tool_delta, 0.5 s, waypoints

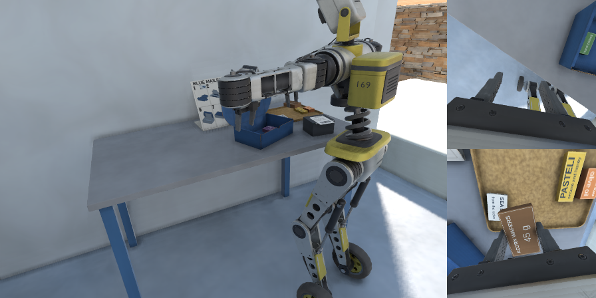R 366 475 1573, 9 100 1, 83 -8 55, 53. L 55 392 1055, -12 99 13, 73 0 69, 70. Base. Camera 575, -3 42 91, 100 8 0

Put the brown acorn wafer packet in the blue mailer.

R434317450499494488489 L500500500 B500500500
